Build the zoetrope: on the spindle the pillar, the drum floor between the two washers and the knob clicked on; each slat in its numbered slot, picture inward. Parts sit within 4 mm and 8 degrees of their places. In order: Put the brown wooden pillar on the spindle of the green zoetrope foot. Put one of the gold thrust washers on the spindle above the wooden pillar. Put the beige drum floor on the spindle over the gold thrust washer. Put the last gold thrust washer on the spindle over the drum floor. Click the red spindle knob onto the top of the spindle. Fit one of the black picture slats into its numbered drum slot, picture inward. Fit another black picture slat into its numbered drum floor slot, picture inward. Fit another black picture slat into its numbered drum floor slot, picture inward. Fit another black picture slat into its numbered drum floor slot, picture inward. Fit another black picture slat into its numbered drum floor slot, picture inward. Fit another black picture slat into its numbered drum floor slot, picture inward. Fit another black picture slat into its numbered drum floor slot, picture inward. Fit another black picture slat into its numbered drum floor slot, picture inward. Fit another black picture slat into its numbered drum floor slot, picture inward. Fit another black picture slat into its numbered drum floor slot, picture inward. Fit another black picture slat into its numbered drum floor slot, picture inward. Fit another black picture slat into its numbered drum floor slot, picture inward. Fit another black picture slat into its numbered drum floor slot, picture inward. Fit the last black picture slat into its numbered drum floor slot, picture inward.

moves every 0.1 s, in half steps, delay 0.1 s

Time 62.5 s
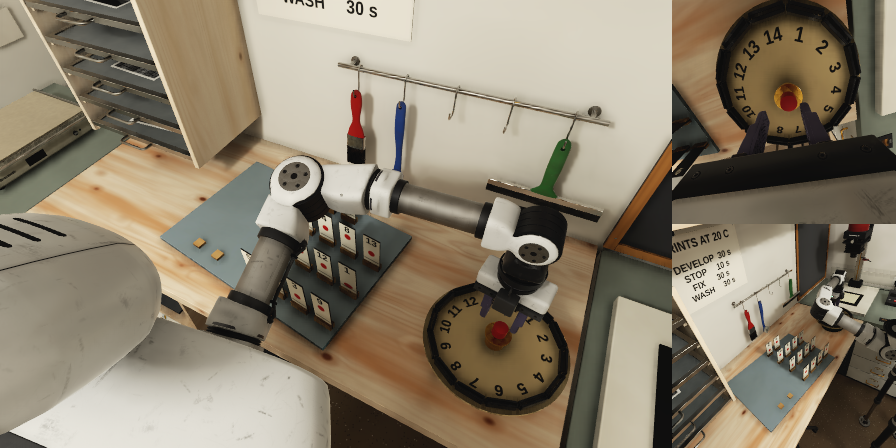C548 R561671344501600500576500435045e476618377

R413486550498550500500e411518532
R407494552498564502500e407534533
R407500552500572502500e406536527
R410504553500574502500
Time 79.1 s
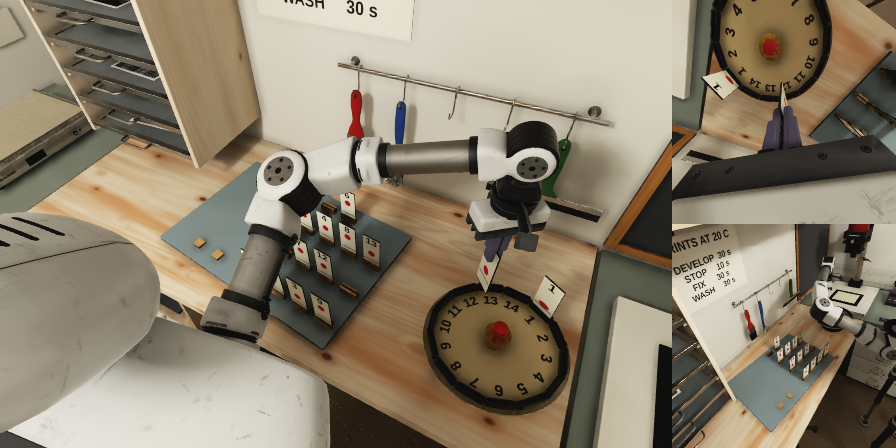C548 R565653357499600500401499488002e480617374

R597518421500512498500
R602518434500508498500
R596518460
R583520485
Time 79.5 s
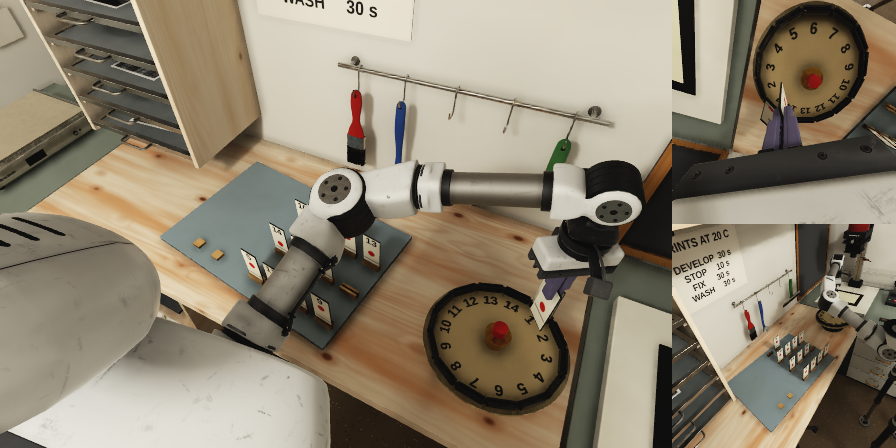C548 R586657342499600500400499495002e501619362

R558526501
R533530509
R514526509
R505520505
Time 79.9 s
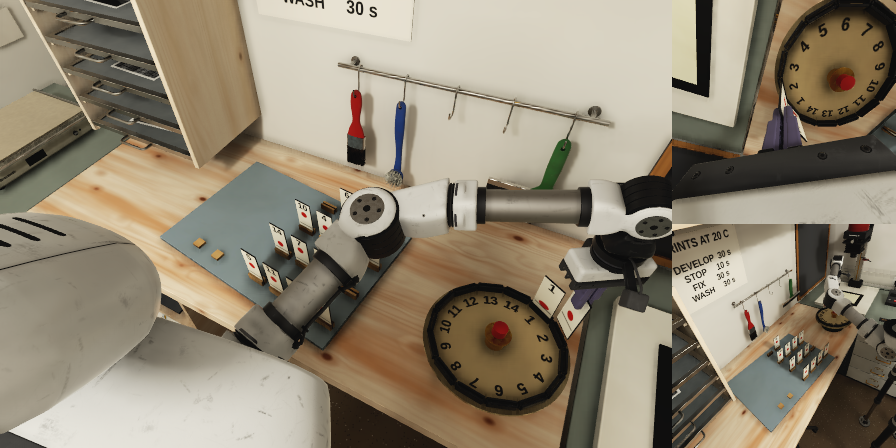C548 R595662343500600500400500495002e508622358

R500512502
hold
R498502500
hold
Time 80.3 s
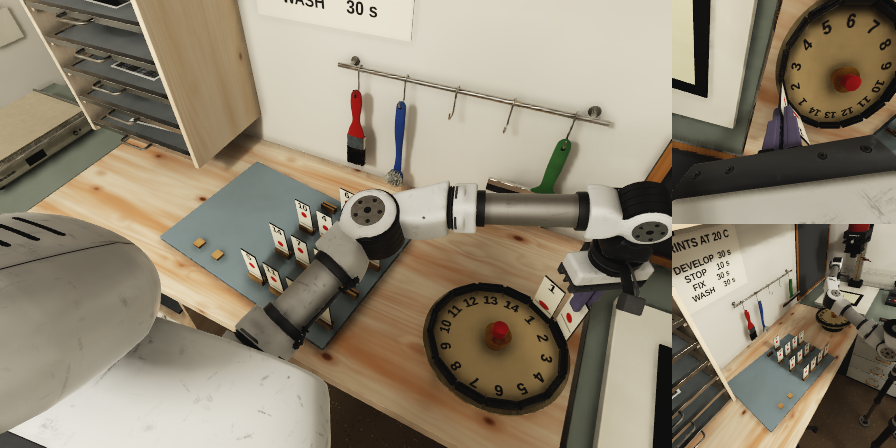C548 R595664343500600500400500495002e508624358

R500500500
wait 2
R500502500
R502506502
R502510502
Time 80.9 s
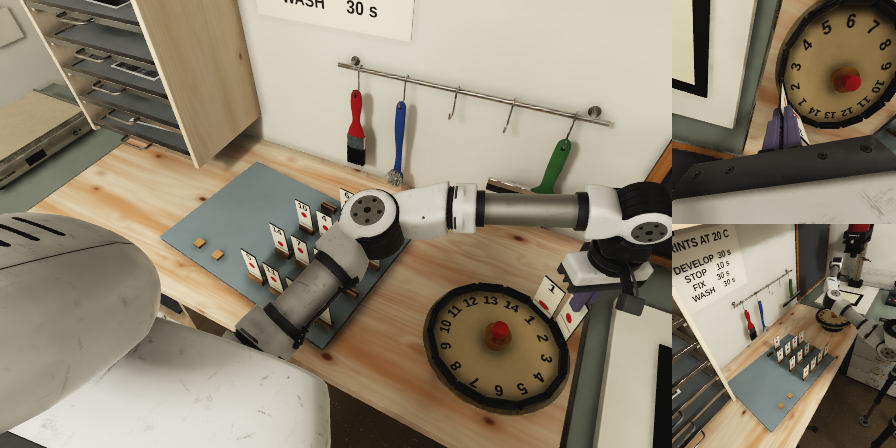C548 R595665343500600500400500495002e508624358

R502512500500502500500
R500512500
R500512500
R500512500
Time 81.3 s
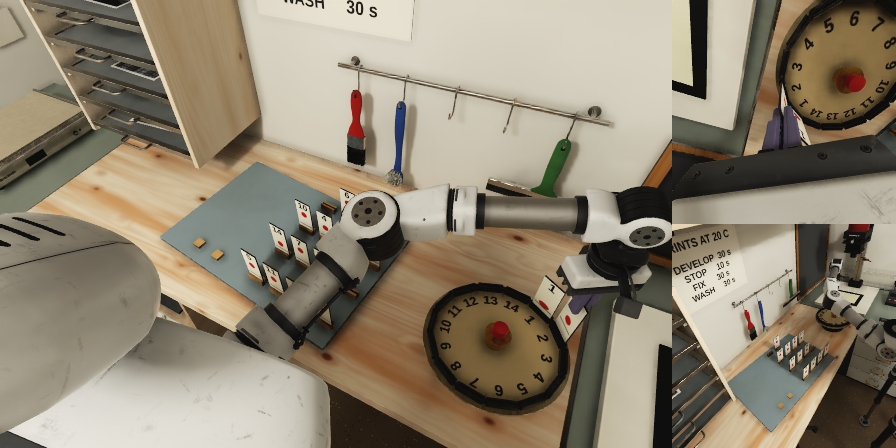C548 R595667343500600500400500495002e508625359

R500512500
R500510500
R500510500
R500508500
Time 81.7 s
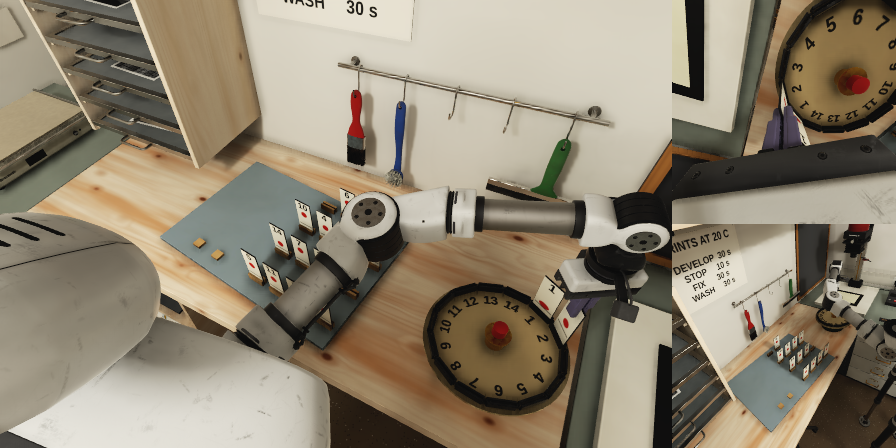C548 R595669343500600500400500495002e508626359

R500508500
hold
R500502502500500500524
hold
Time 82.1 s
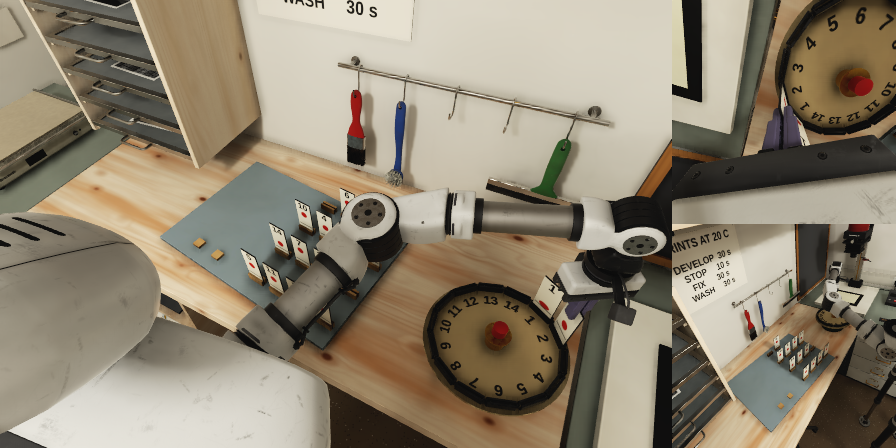C548 R595671343500600500400500495002e508627360

R500500500
hold
hold
R500500500
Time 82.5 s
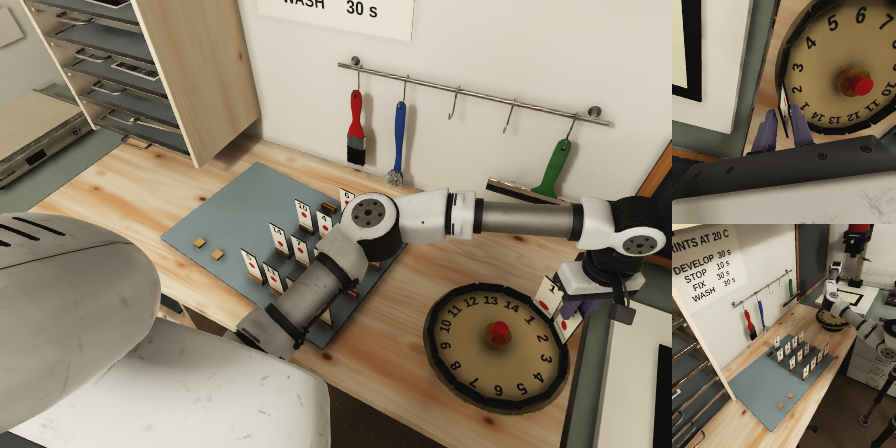C548 R595671343500600500400500495026e508627360

hold
hold
R500486500
R500468500
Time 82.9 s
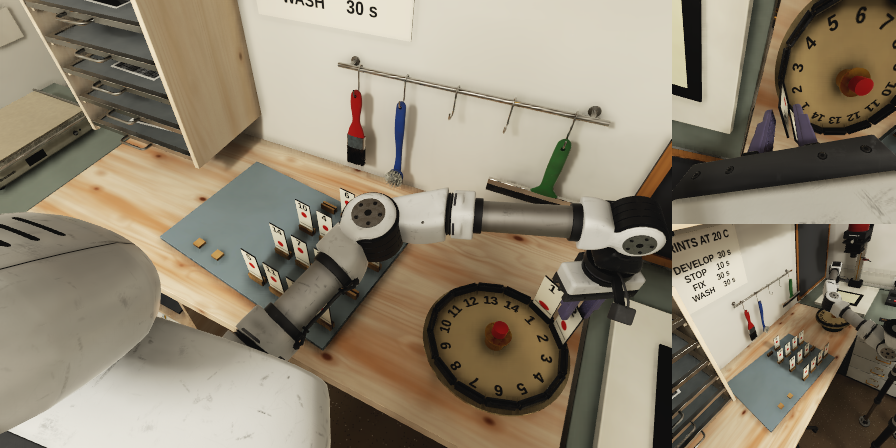C548 R595671343500600500400500495026e508627360

R496446501502500500500
R488434503
R463442508
R433460519500498500500
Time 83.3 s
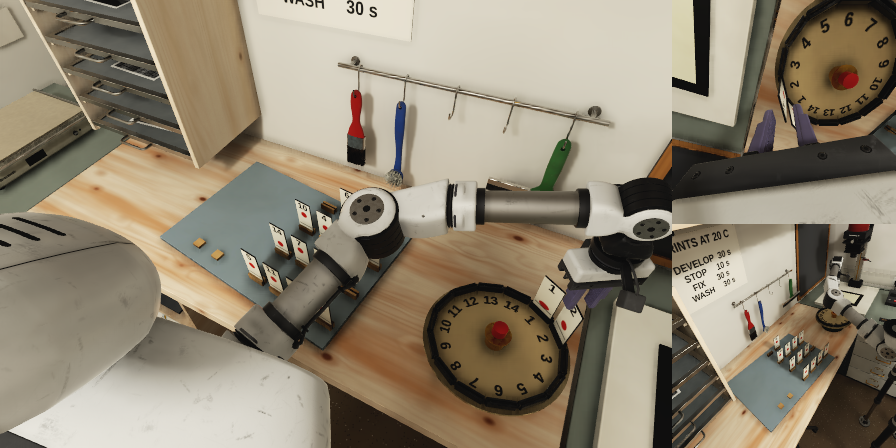C548 R594661343500600501400500495026e507622358

R402482528498492500500
R384498530498486502500
R376508532498480502500
R376516532500474500500
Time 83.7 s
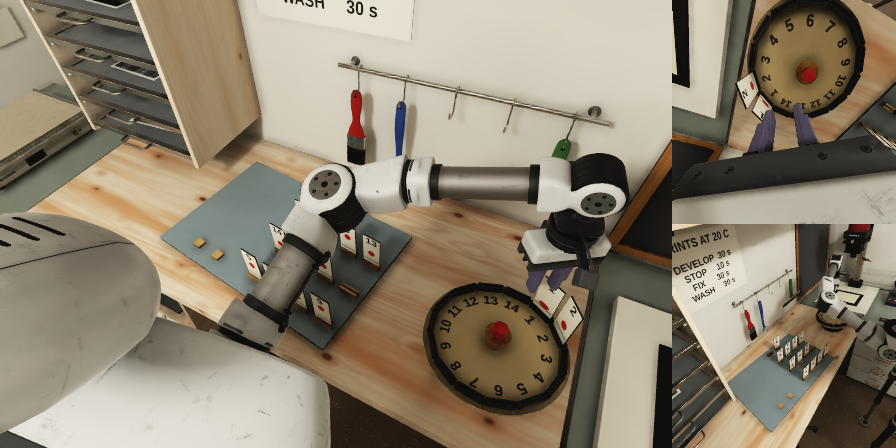C548 R572656350500600501401500488026e483617373

R376520532500470500500
R376522532498468502500
R376522532497466503500
R376524532498466502500
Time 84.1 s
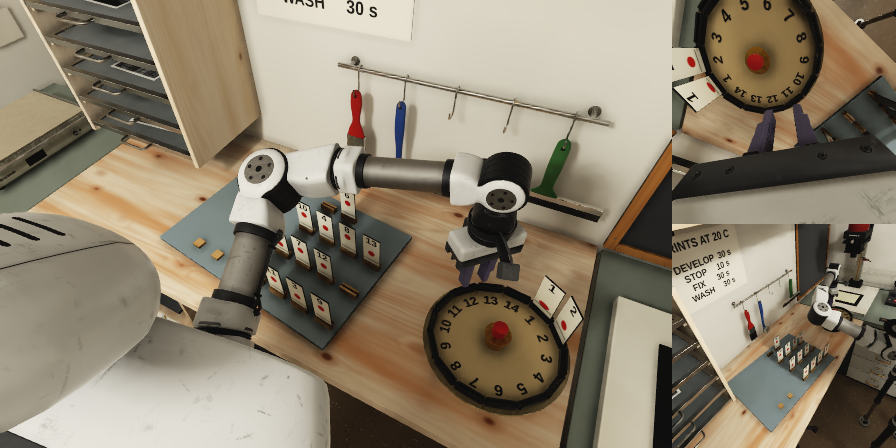C548 R545659357500600501406501466026e456618381

R376522530498466502500
R376522530498464500500
R376522530498464500500
R375522528498466502500
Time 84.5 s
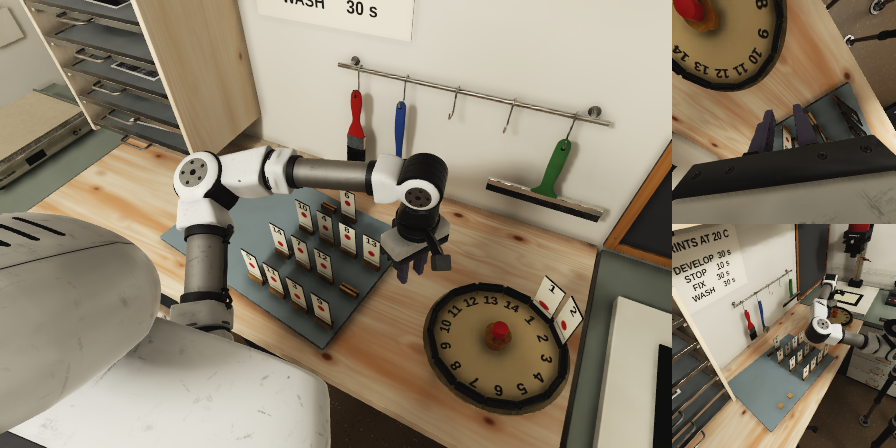C548 R522663363500600500416501446026e435620382

R375522526500468502500
R376522524500468502500
R378522523498474500500
R384522522498480500500
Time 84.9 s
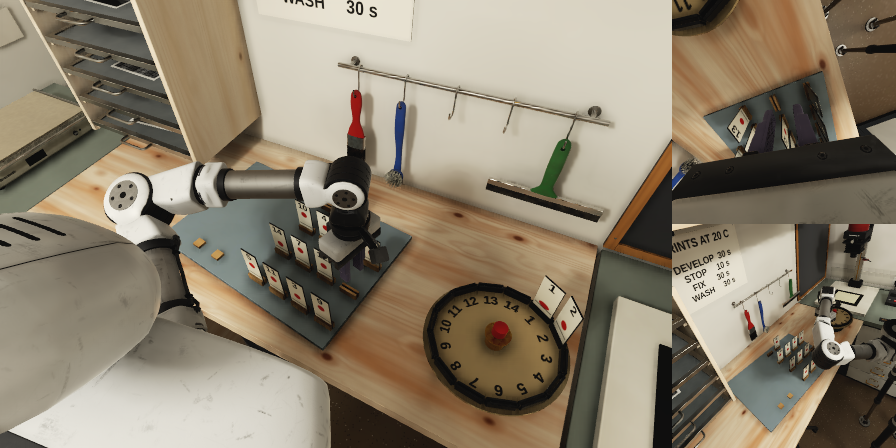C548 R495668369500600501432501427026e406624374

R400522519500488502500e406508429
R421522514500494502500e427492432
R444522508
R466524506
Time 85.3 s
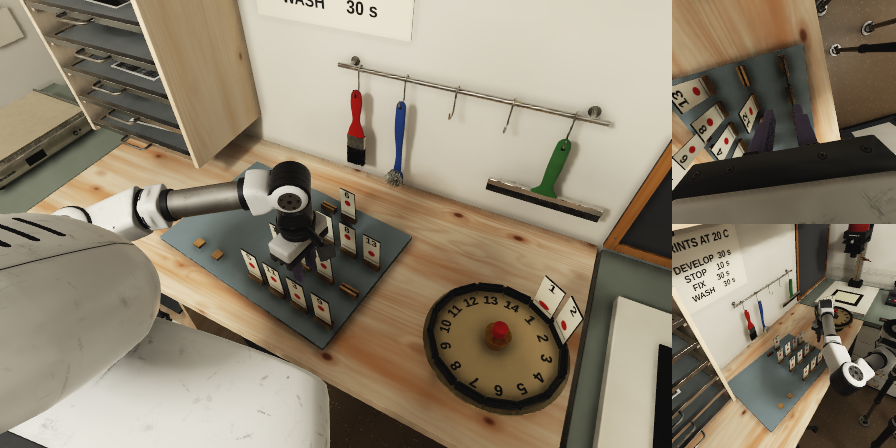C548 R472673373500600500440500420026e383629357

R484522504
R496518501
R500510500
R500506500
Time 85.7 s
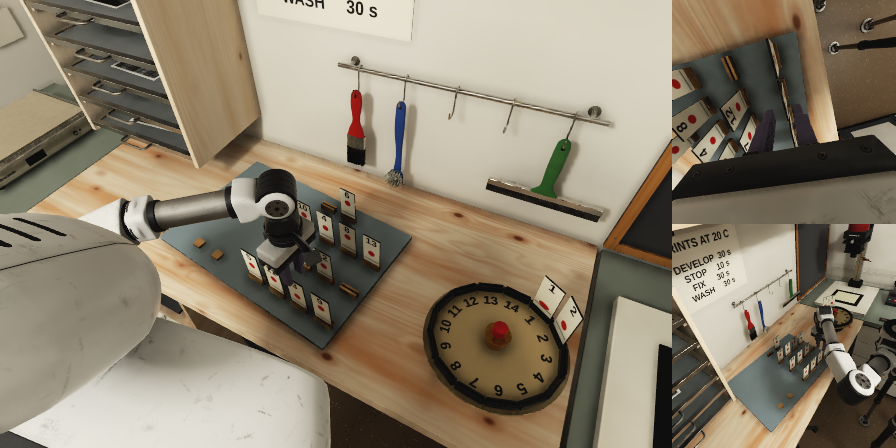C548 R468678374500600500440500420026e381631356

hold
hold
hold
R501510504
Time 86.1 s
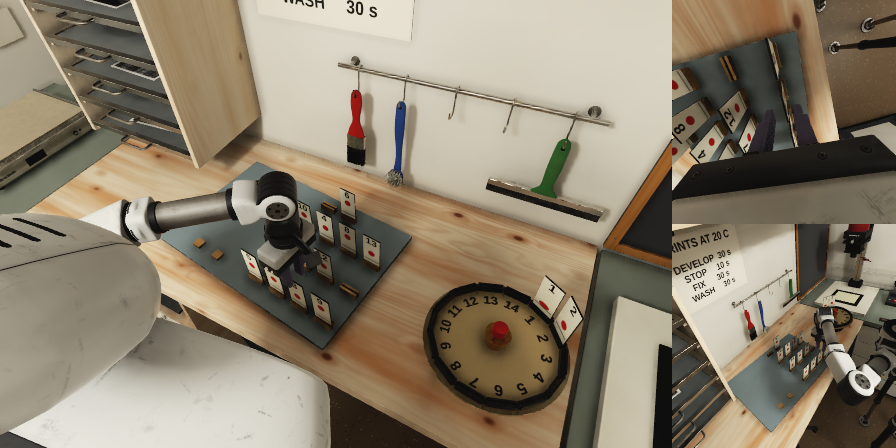C548 R468678374499600500440500420026e381631356

R499524504500498500500
R499538504
R498542502
R500530500
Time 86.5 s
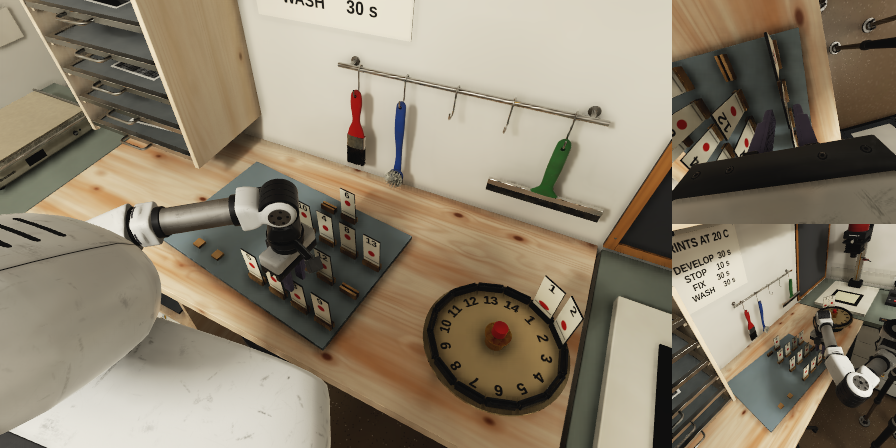C548 R468684374499600500440500420026e381633357

R500516500
hold
hold
R500500500500500500474
hold
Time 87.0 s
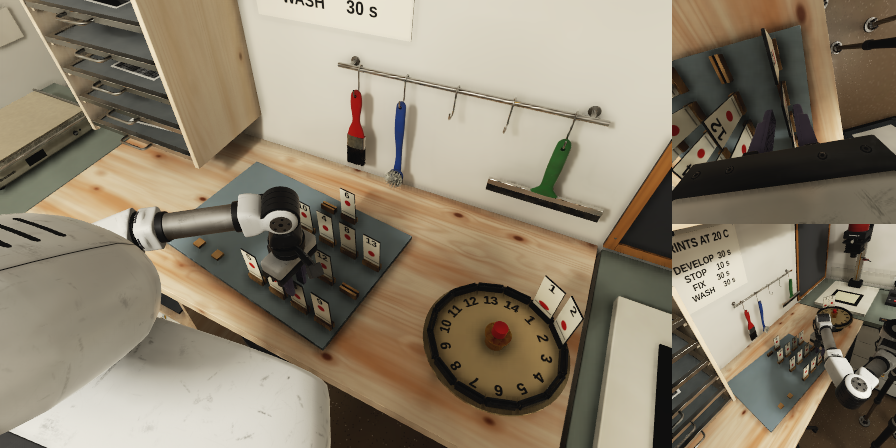C548 R468688374499600500440500420026e380636357

hold
hold
hold
hold
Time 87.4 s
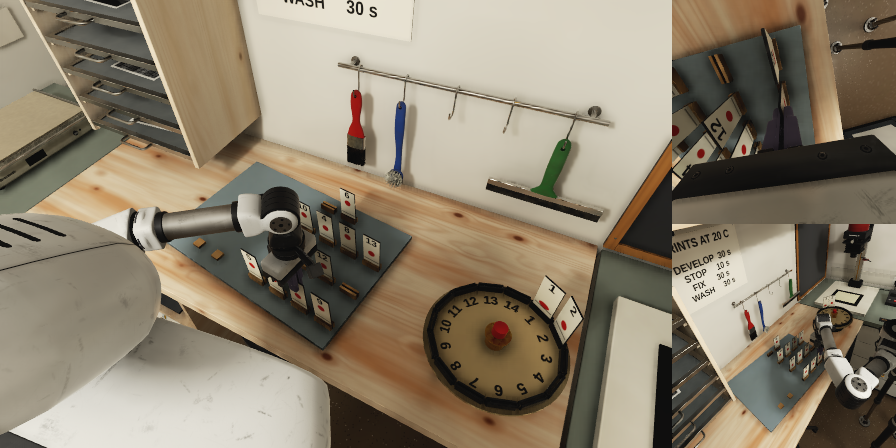C548 R468688374499600500440500420002e380636357

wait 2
R500484500
R502466500
R511442502
R523424503
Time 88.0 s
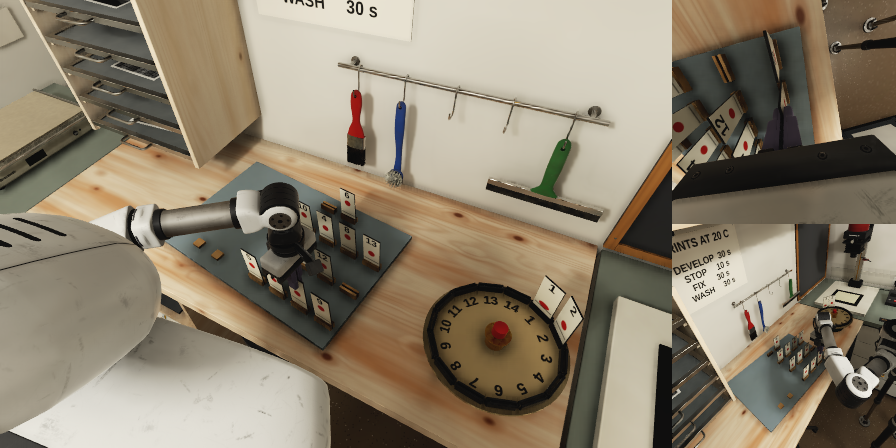C548 R469683374499600500440500420002e381632357

R556424502
R587438497500504500500
R609456486500512500500
R619468473500522500500
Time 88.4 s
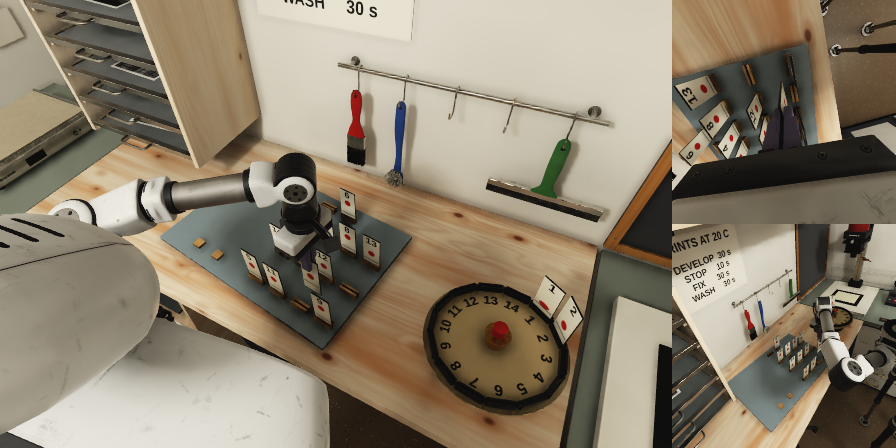C548 R480669374499600500439500421002e392624364

R620476459500536498500
R618478449500548498500
R614478441500554498500
R611478438500556498500
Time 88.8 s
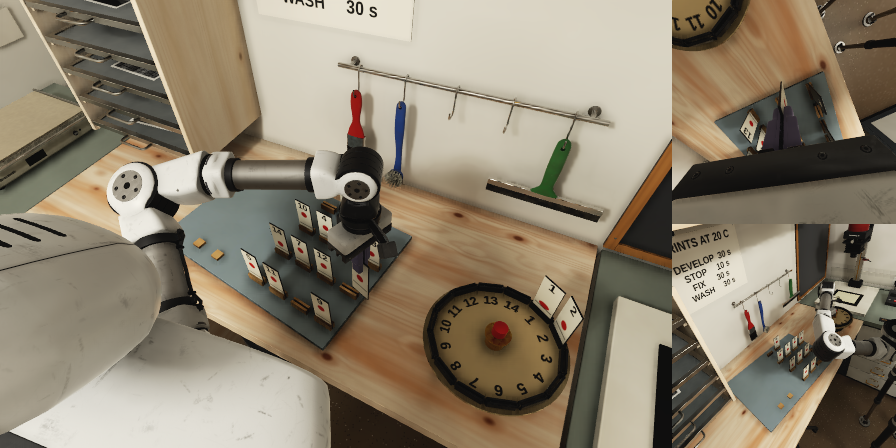C548 R506663366499600500421499438002e417617376

R611478438502558500500
R614478441502558500500
R615478445500558498500
R615478447500558498500
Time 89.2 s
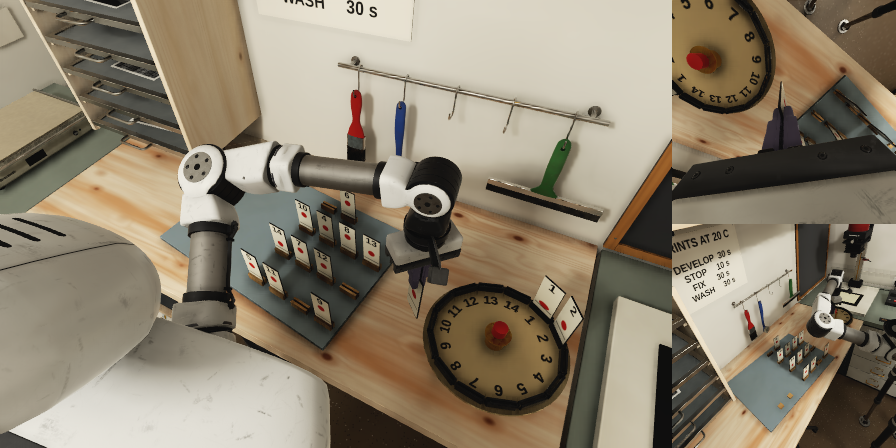C548 R530658353499600501403499477002e446614380

R618478451500558498500
R621478454500556500500
R624482458500546498500
R625488462502536498500
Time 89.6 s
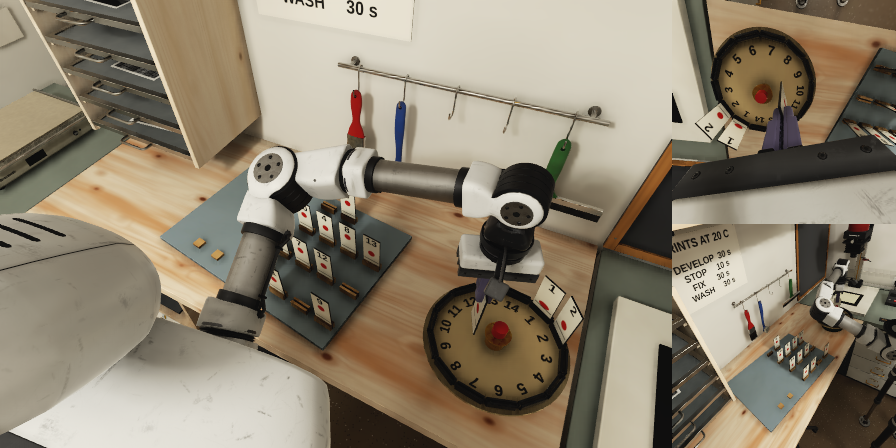C548 R559652340499600500403499525002e482615373

R623496464502522498500
R618508467502510498500
R599526476
R576540483
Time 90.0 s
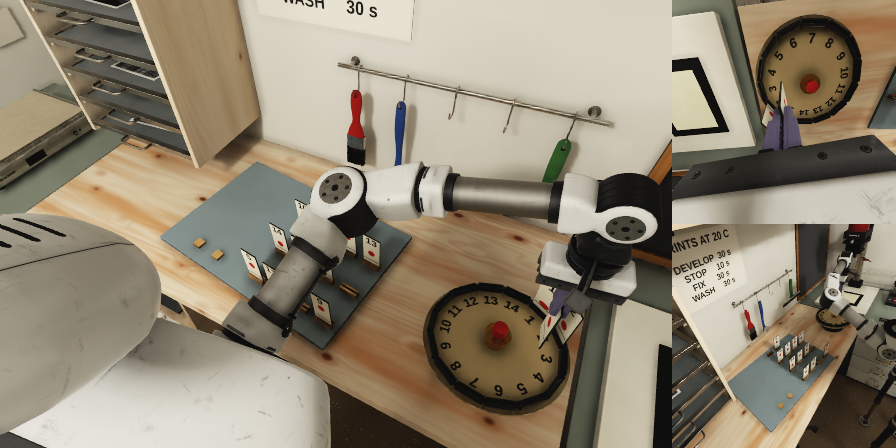C548 R582652333499600500408499539002e500616362

R545546492
R520544499
R505534503
R500522502
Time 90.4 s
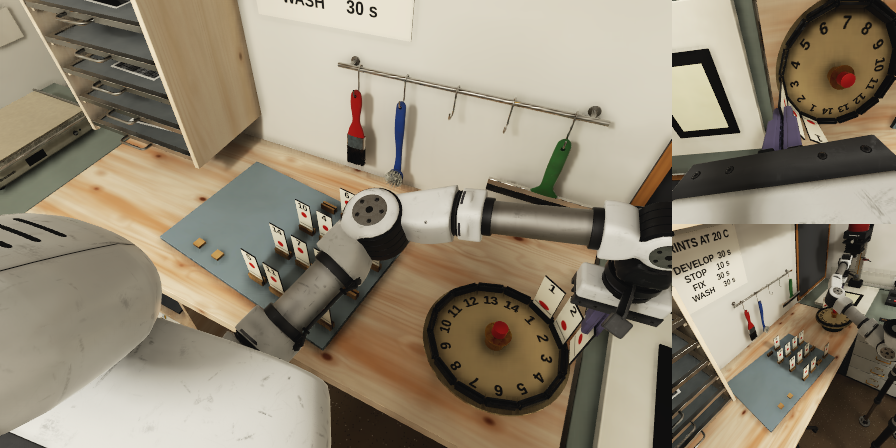C548 R593662330500600501408500538002e509622356

R498512500
R500506500
R500502502
hold
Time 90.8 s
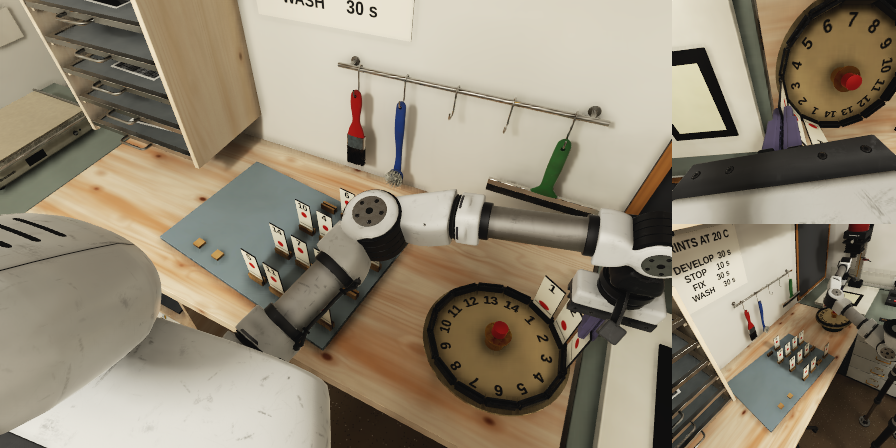C548 R593664330500600501408500538002e509623357

hold
hold
R500502500500502500500
R500508500
R500512500
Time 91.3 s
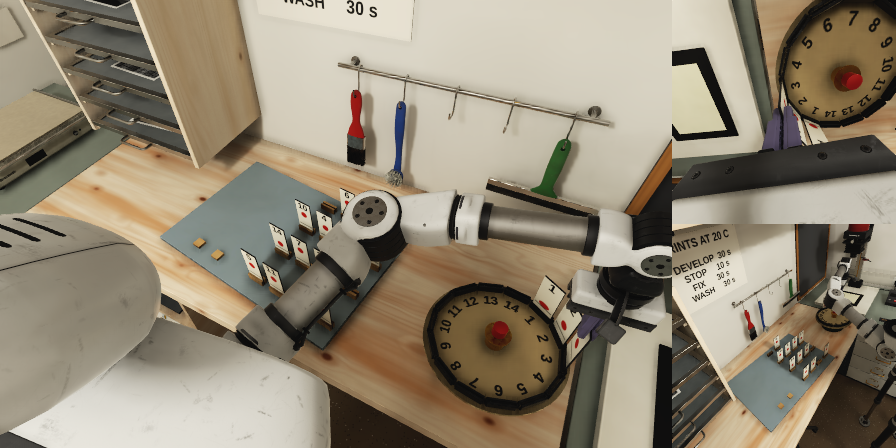C548 R593665330500600500408500539002e509623357

R500512500
R498510500
R498510500
R500512500
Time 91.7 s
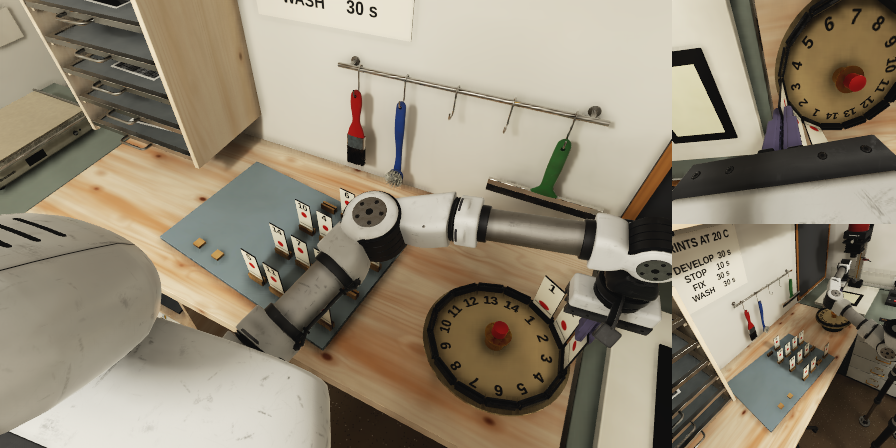C548 R593668330500600501408500539002e508624358

R502512500
R500512500
R500510500
R500510500
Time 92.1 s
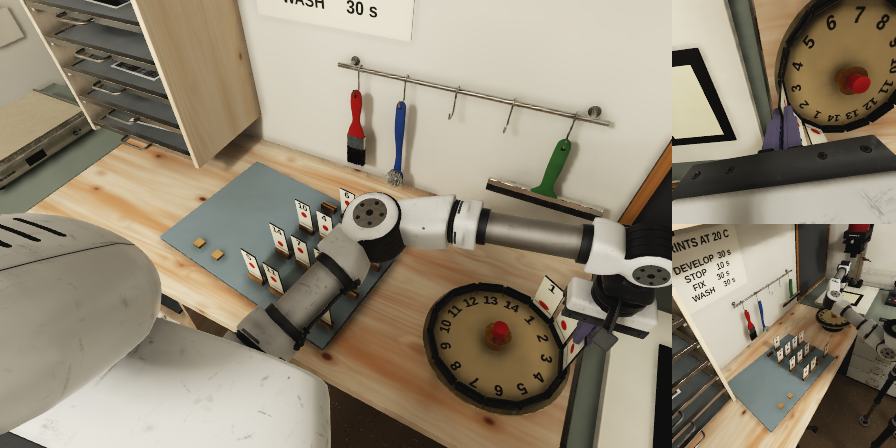C548 R593670330500600501408500539002e508625358

R500508500
hold
R500502500500500500524
hold
hold
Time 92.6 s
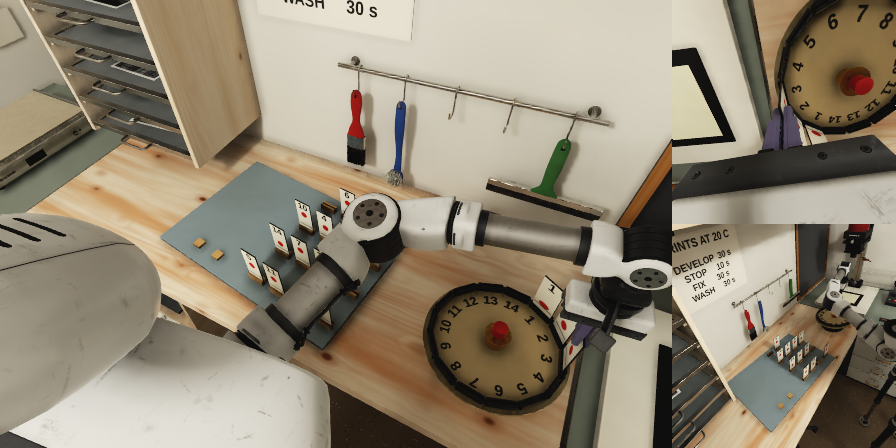C548 R593671330500600500408500539002e508626359

hold
hold
hold
hold
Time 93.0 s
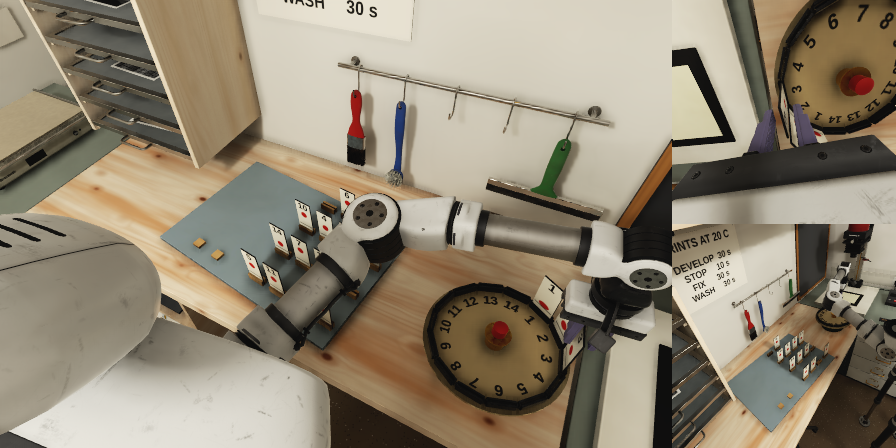C548 R593671330500600501408500539026e508626359

hold
R500486500
R500468500498500500500
R496446501
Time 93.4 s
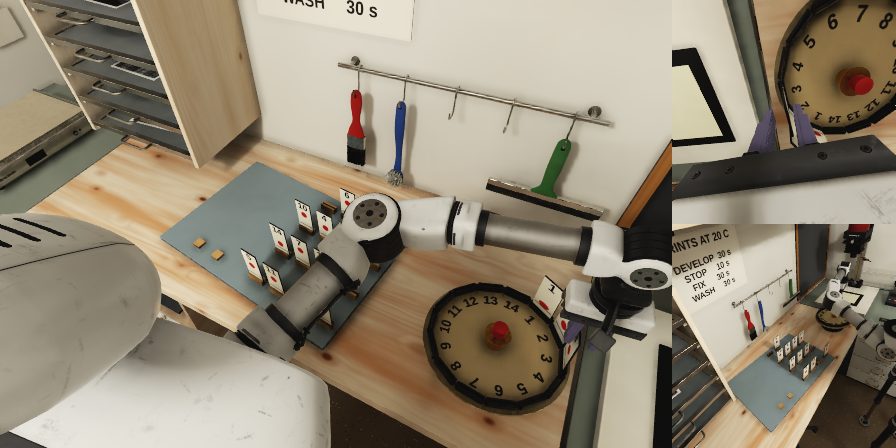C548 R593669330500600500408500539026e508625358

R490434508
R469440527500498500500
R447456549500494500500
R425476568500486500500
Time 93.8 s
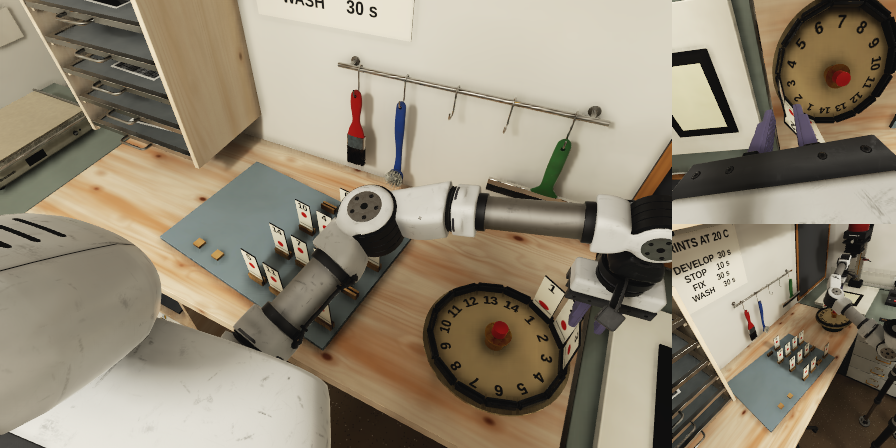C548 R590658333500600500408500539026e506620358

R409492578500478502500
R404504583500470502500
R404512583500462500500
R404516583498458500500e391496545
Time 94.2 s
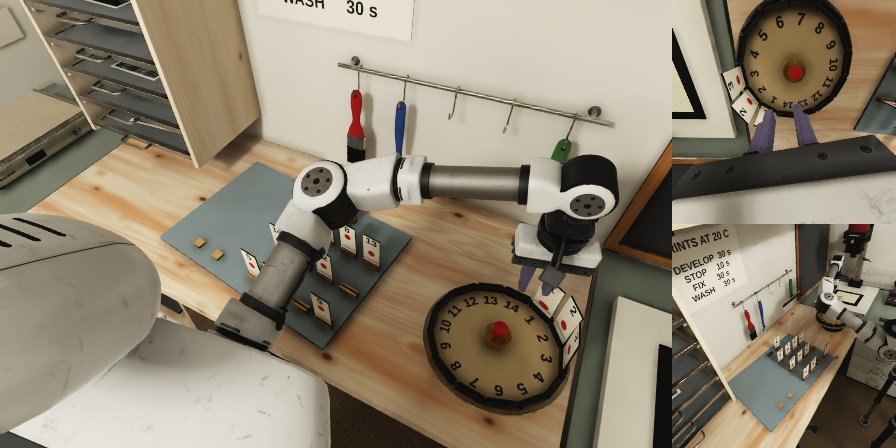C548 R572655349500600500403500524026e487618371

R404518583498456500500
R404518583500454502500
R404518583500454502500
R404518581500454500500
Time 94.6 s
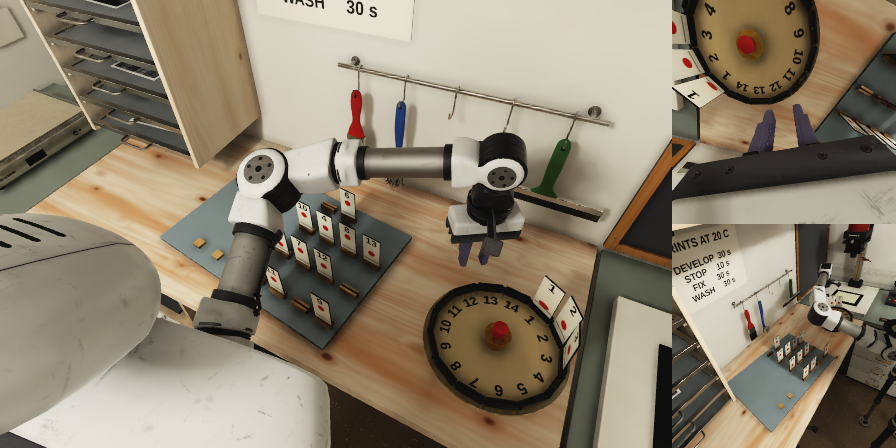C548 R551659367500600500400500491026e463617380

R404518581500454500500
R404518581498456502500
R403520579498456502500
R403520579500454500500
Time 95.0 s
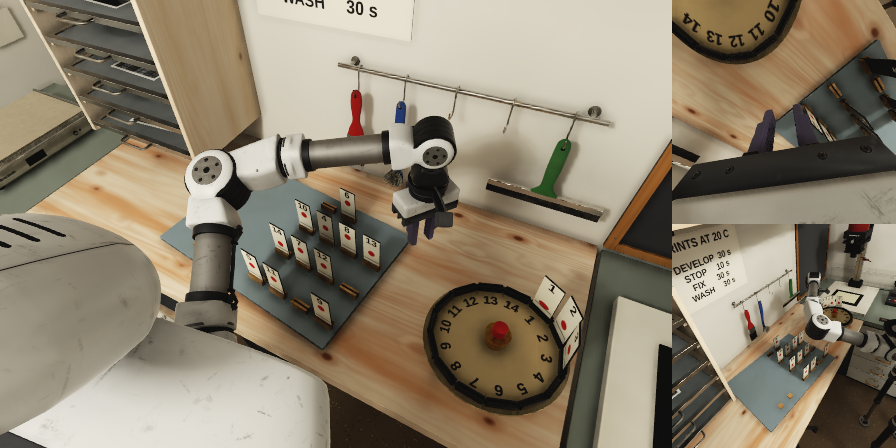C548 R527663387500600499411500454026e436620382

R401518580500456500500
R401518580500460500500
R403518579500466502500
R405520577500474502500
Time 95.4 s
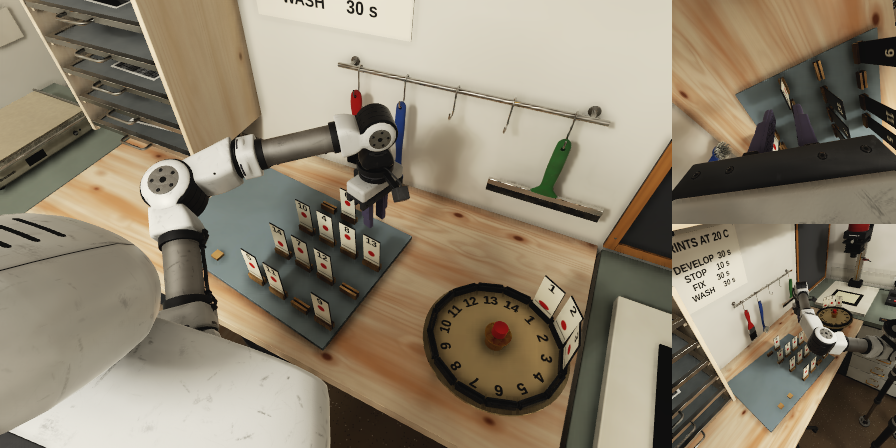C548 R506667405501600499430500428026e419622379

R408520572500482500500
R420518561502488500500
R437520549
R460524532
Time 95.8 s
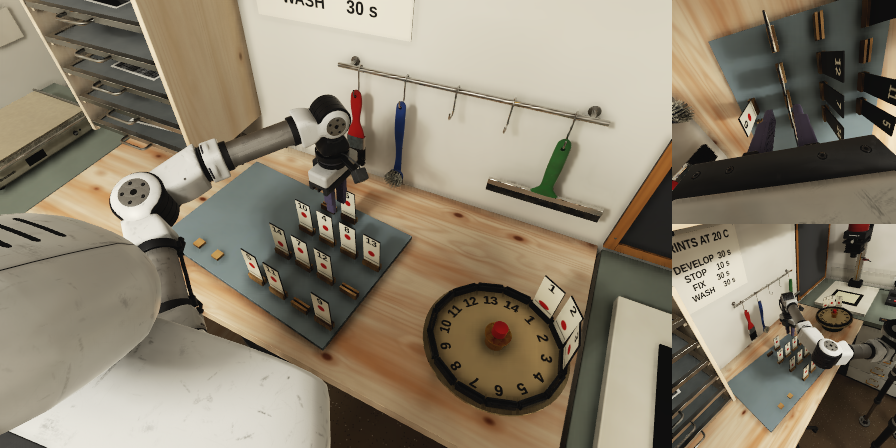C548 R489671418501600500439500420026e410625376

R477526517
R491524506
R498520500
R500512500
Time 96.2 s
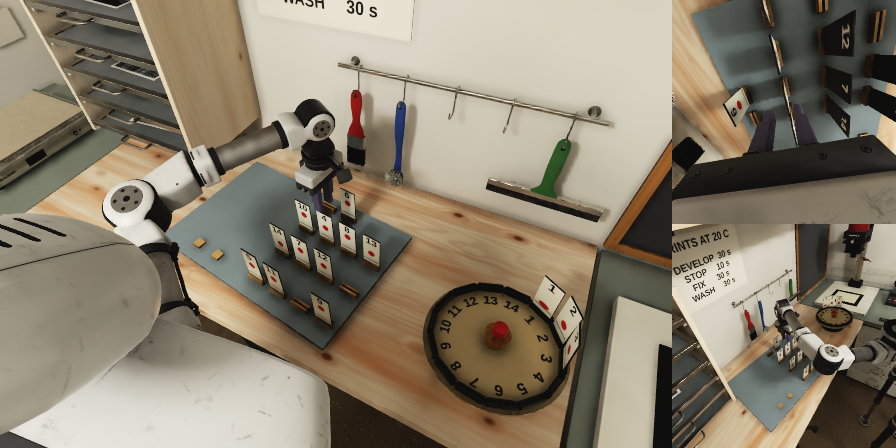C548 R483676423501600500440500420026e407628375

hold
hold
hold
hold
R502514498
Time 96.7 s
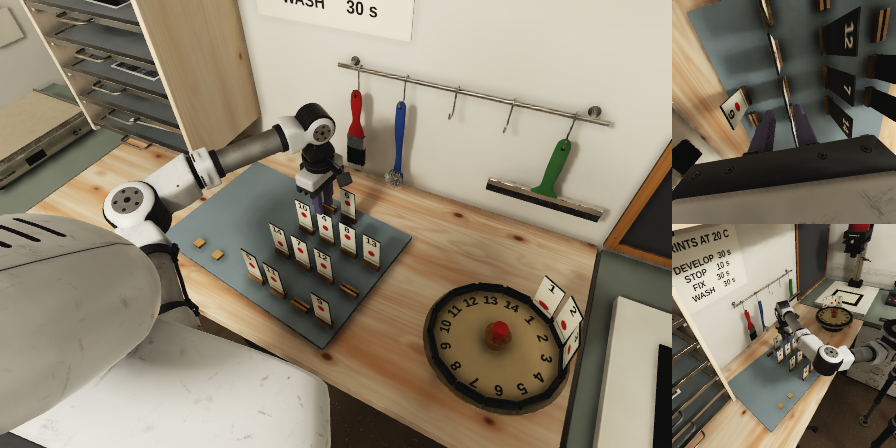C548 R483678423500600500440500420026e407629375

R502528498
R502540498
R502544498
R500534500
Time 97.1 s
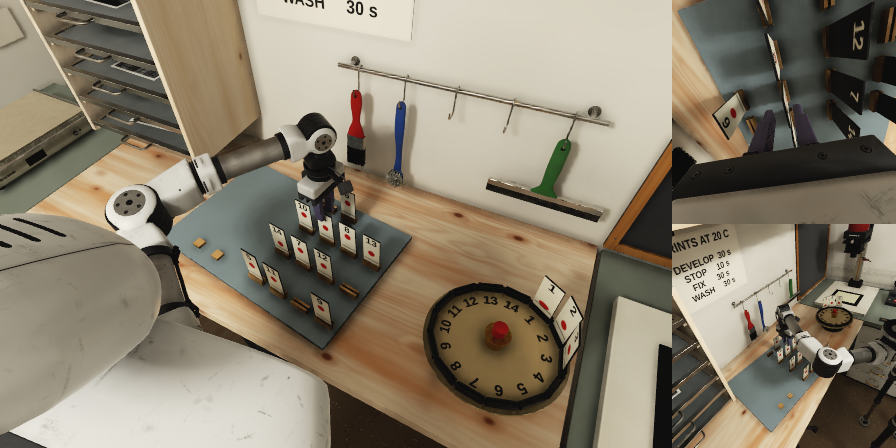C548 R483685422500600500440500420026e406632376

R500516500
R500506500
hold
hold
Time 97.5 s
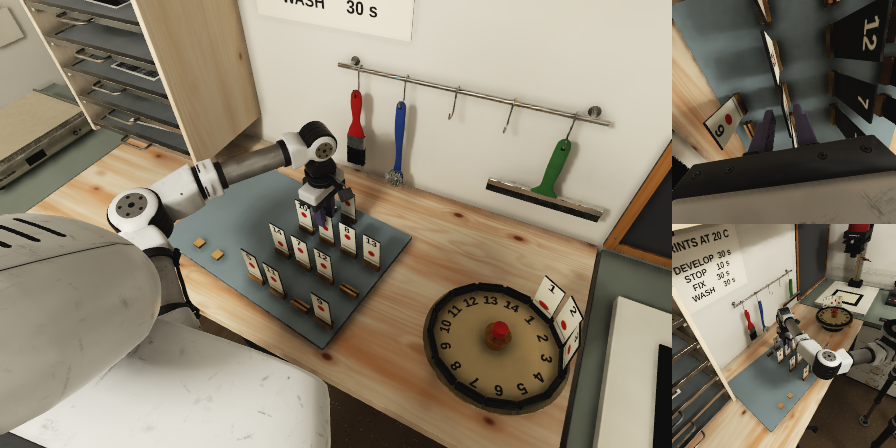C548 R484688422500600500440500420026e406633376

R500500500500500500474
hold
hold
hold
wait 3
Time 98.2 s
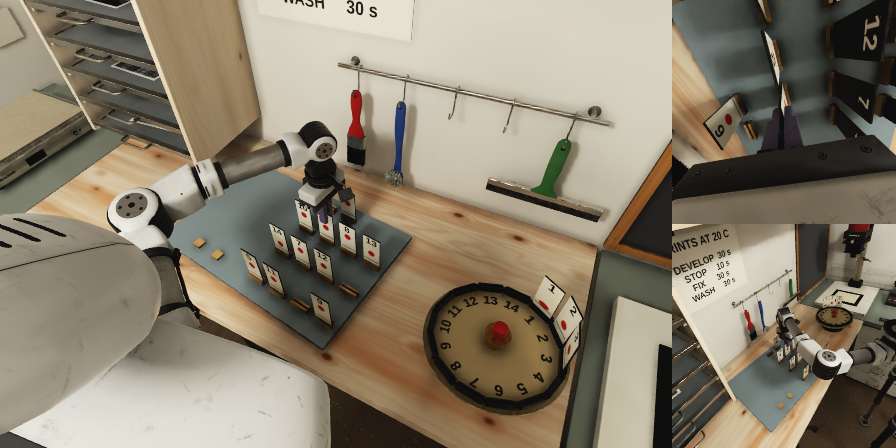C548 R484688422500600500440500420002e406633376

hold
R500484500
R500464500
R500434500
